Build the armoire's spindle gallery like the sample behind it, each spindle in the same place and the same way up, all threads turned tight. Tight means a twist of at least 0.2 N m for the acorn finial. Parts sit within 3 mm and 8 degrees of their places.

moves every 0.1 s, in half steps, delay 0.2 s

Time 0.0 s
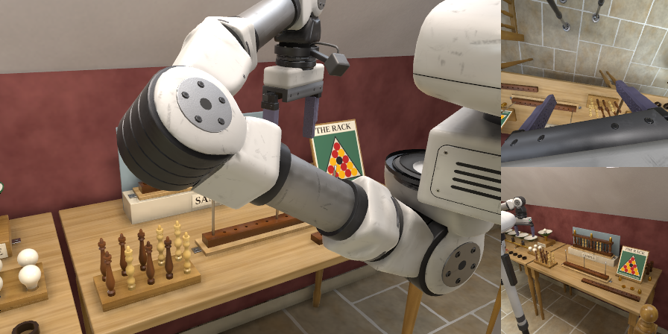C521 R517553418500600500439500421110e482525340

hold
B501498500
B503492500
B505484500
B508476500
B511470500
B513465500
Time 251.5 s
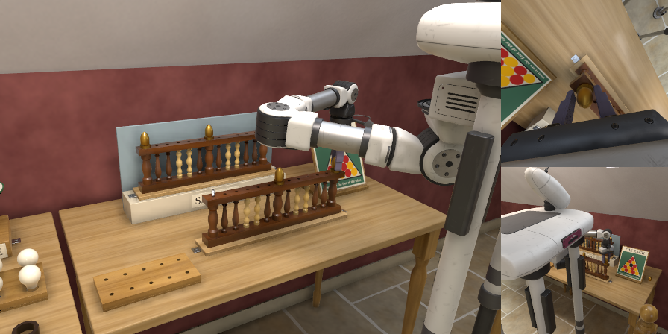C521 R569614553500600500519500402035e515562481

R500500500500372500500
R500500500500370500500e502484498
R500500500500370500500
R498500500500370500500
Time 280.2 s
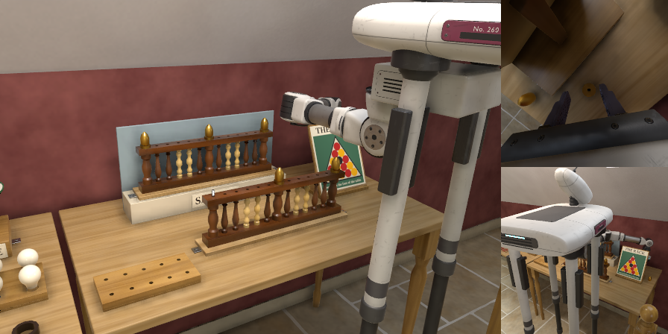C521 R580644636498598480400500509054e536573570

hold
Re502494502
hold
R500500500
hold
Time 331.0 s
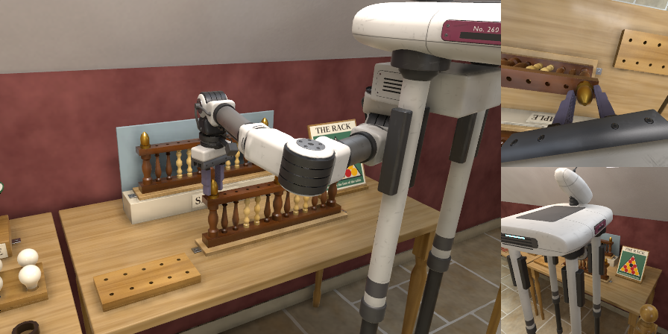C521 R476614502500600500439500421035e525567426

R500500500500372500500
R500500500500370500500
R502500500502370500500
R500500500502372500500
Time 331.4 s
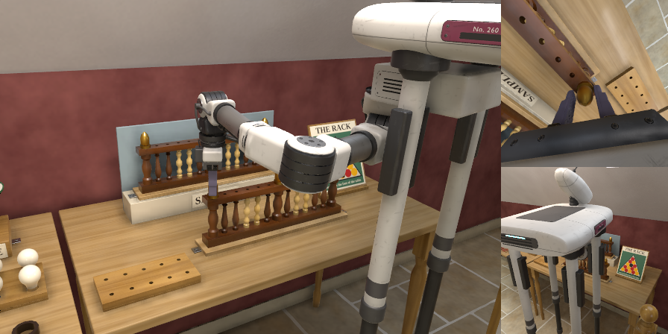C521 R476614502499600500518500402035e525565426

R500500500502372500500
R500500500500370498500
R500500500500370498500
R500500500500370500500
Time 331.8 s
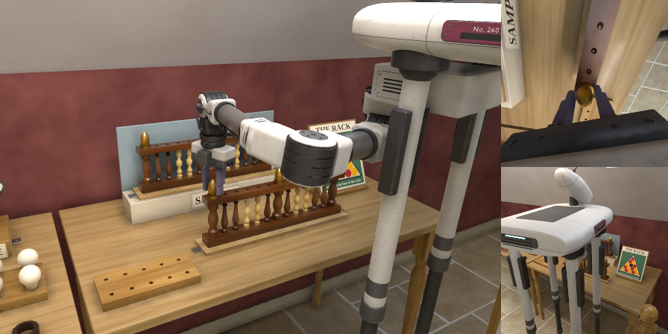C521 R477614502499600501588501452035e526562426

R500500500500372500500
R500500500502372500500e504488499
R500500500502370500500
R500500500500370500500
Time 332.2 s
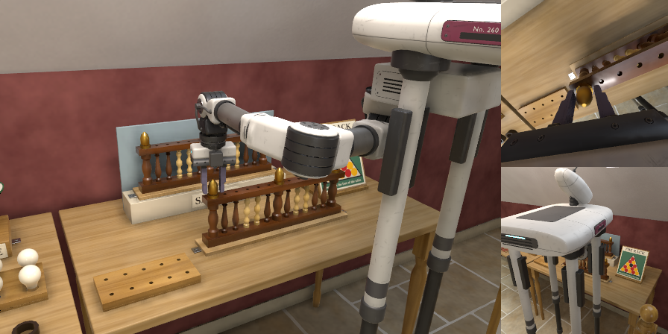C521 R476614502499600500592500539035e526558426

R500498500500372500500
R500500500500372500500
R500500498502370500500
R500500500502370500500
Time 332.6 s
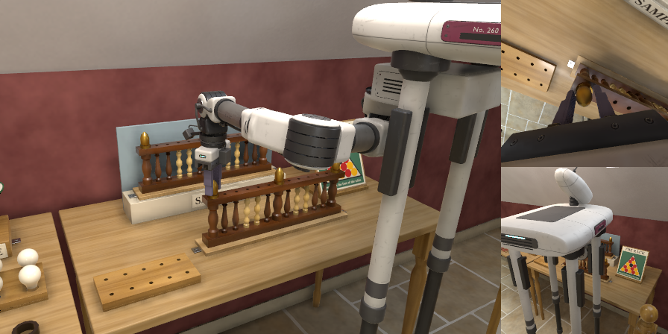C521 R476614502499600500527500596035e526555426

R500500500500372498500
R500500500500372498500e501478504
R500500500500378500465
R500500500500420500500
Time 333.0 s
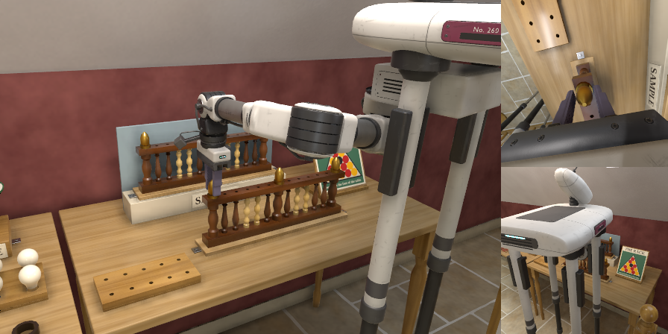C521 R476614502500600500442499581035e527549427

R500500500500466500500
hold
R500500500500508500500
R500500500500552500500
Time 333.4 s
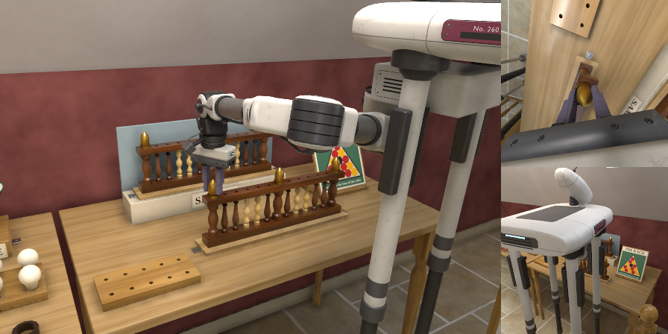C521 R476614502499600500411499546027e528546428

R500500500500598500500
R500500500500624500500
R500500500500628500500e497532494
R500500500500628502500
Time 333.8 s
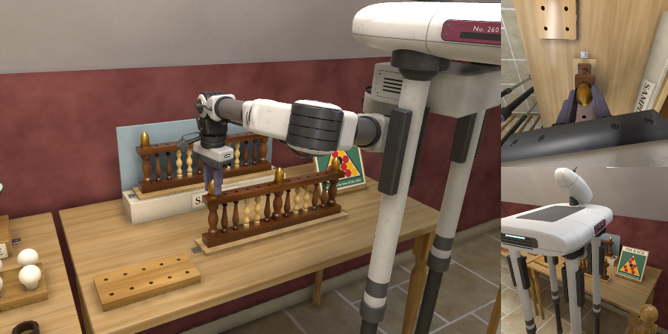C521 R477614502499600500439499579027e527548427

R500500500500628502500
R500500500500630502500
R500500500500630500500
R500500502500630500500
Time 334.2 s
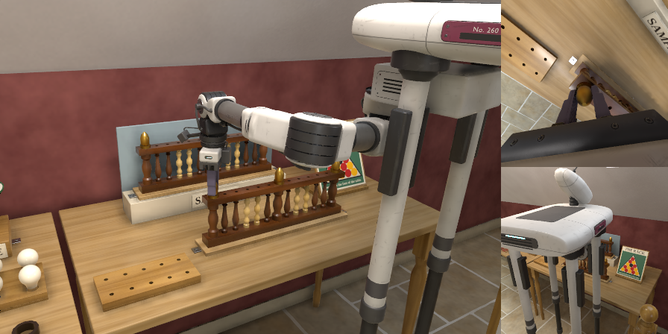C521 R477614502499600501523500597027e527554426

R500500502500628500500
R500500502500628502500e496524499
R500500502500630502500
R500500502500630502500
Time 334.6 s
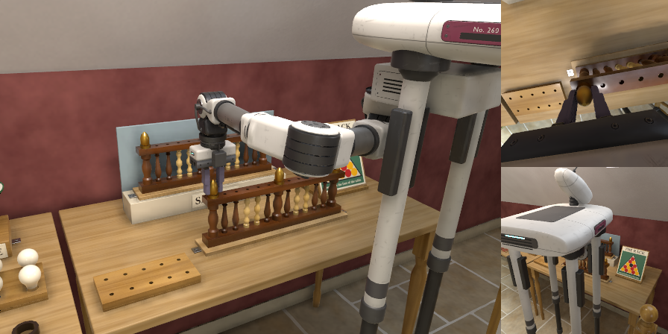C521 R477614502500600501590500543027e526558426

R500500502500630502500
R500500502500630502500
R500500502500630502500
R500500502500630502500e498520500
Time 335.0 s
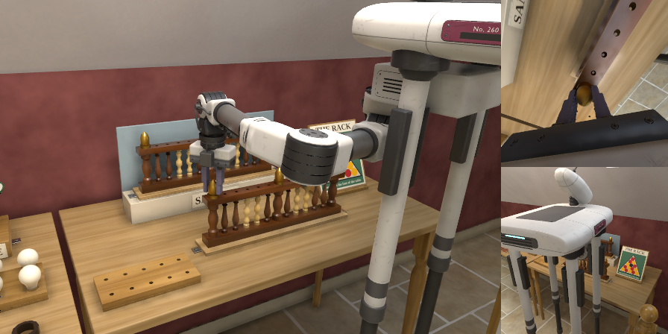C521 R476615502500600501590501456027e526562426

R500500502500630502500
R502500502500628500500
R502500502500628500500
R502500502500630500500
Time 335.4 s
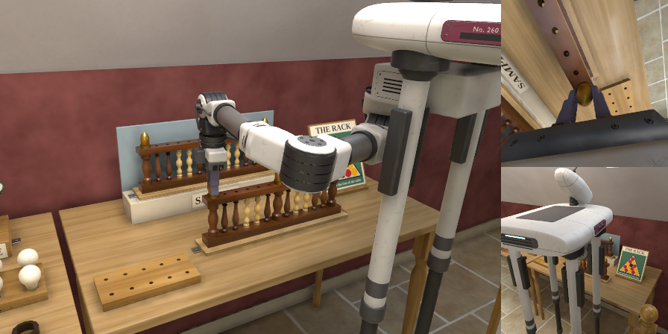C521 R476615502499600500521501402027e525565426

R500500502500622500500
R500500502500582500500
hold
hold
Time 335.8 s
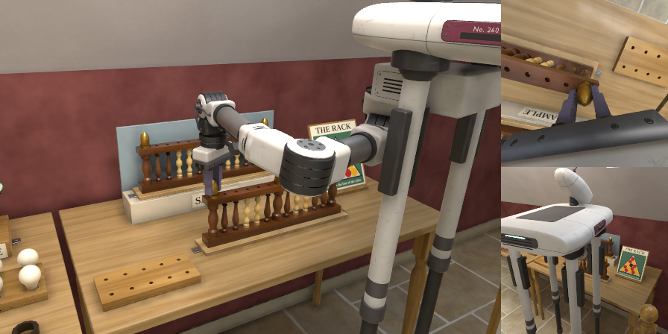C521 R476615502500600500441500419027e525567426

hold
R502500500500522500500
R502500500500538500500
R500500500500532500500
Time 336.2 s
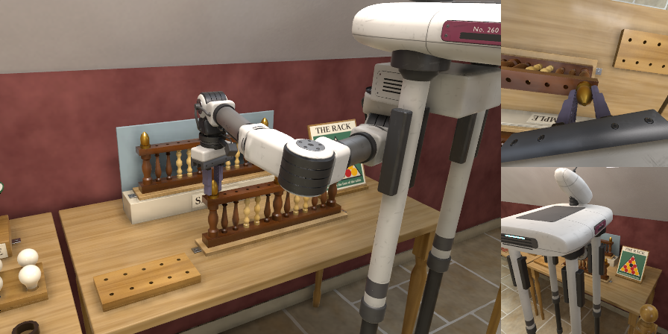C521 R476615502500600500436500423026e525567426

R500500502
hold
hold
R500500502502500500510
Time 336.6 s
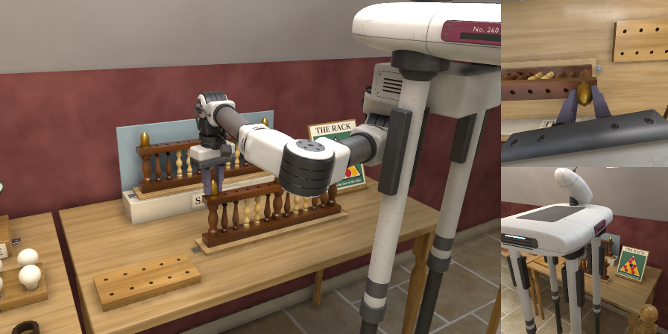C521 R476615502500600500423500436026e525567426

R500500502502500500509
hold
R500500502500500500500
hold
hold
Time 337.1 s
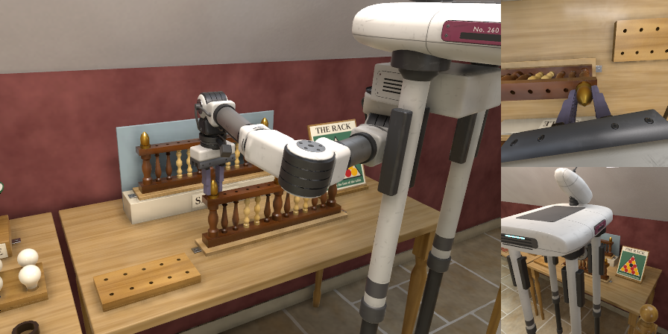C521 R476615502499600501423500436034e525567426

R500500498500474500500
R500500498500428500500
R500500500500390500500e503500496
R500500500502376500500
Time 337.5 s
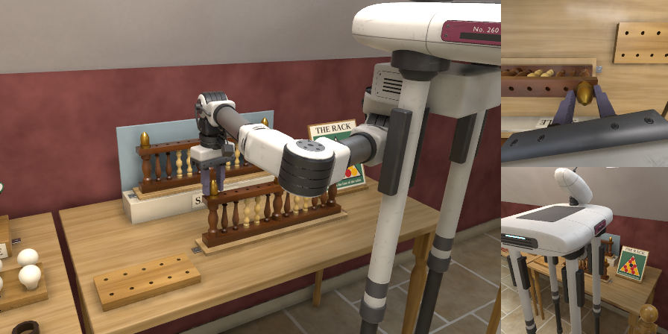C521 R476615502499600500431500428035e525567426

R500500500502376500500
R500500498500374500500
R500500500500374498500
R500500500500374498500
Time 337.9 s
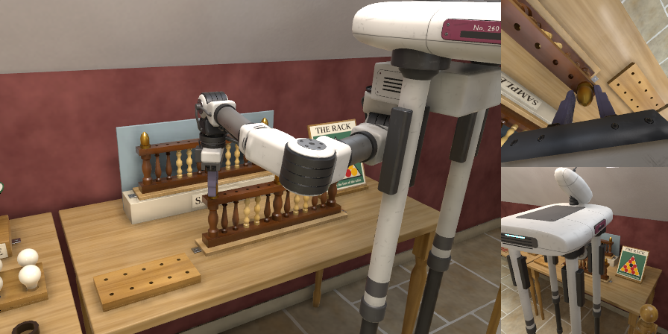C521 R476615502499600501508501400035e525566426

R500500500502376500500
R500500500500374500500
R500500500500400500465
R500500502500446500500
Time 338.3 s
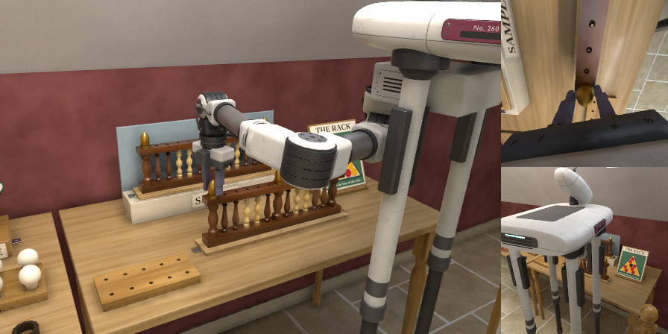C521 R476615502499600500582501442035e525563426

hold
hold
hold
hold
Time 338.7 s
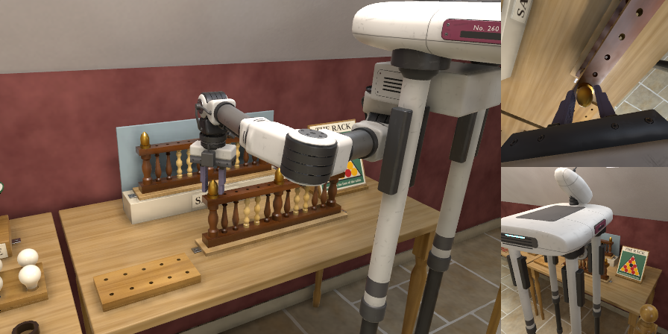C521 R477615502499600500597501474033e525562426

hold
hold
R500500500500524500500
R500500500500566500500
R500500500500602500500
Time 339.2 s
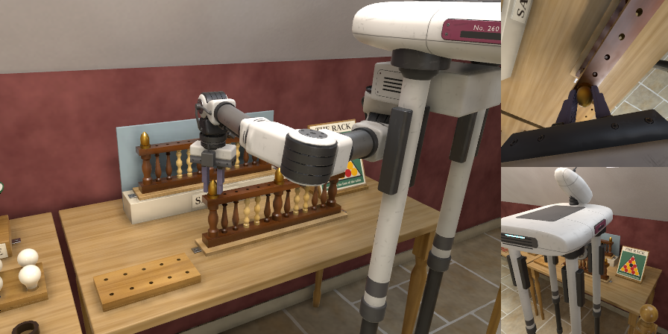C521 R477615502499600500596501473027e525562426

R500500500500616502500
R498500500500618502500
R500500500500616500500
R500500500500616500500e498516502
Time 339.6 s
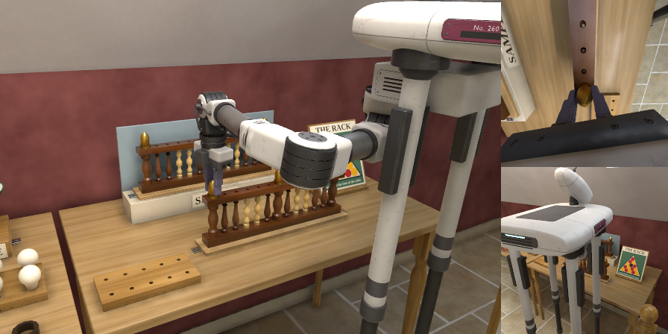C521 R477615502499600500558501419027e525563426

R498500500500616502500
R498500502500618502500
R500500502500618500500
R502500500500594500500
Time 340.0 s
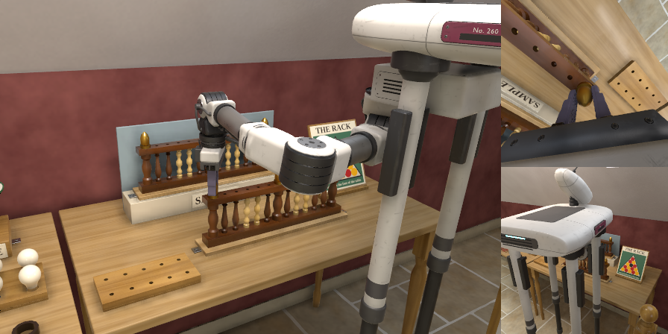C521 R476615502499600500483500401027e525566426

R502500500500550500500
hold
R500500502500504500500
hold
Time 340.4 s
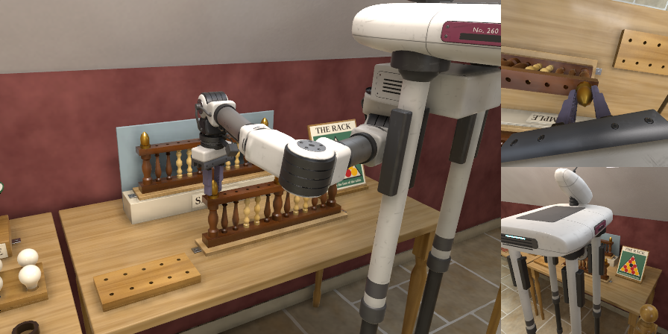C521 R477615502499600501436500423027e525567426

R500500502500502500524
hold
hold
hold
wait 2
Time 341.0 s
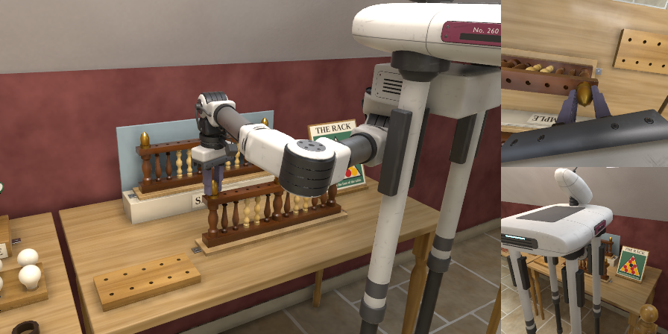C521 R476615502499600500436500423026e525567426

R500498498
R500484498
R500464500
R500442500
